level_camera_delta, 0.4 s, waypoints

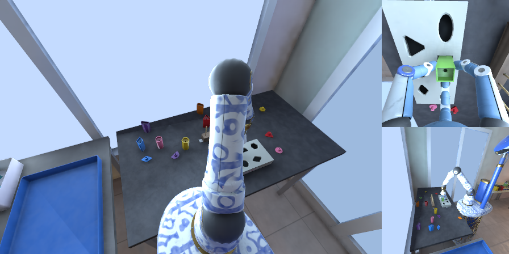R 221 714 465, 0 100 -1, 14 1 99, 33, tips 0 -26 146, 22 13 146, -19 11 144. Base. Camera 802, 0 75 66, 100 0 0

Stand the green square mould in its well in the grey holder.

R500514500500500500486t500511496i487488493m510493495 B500500500
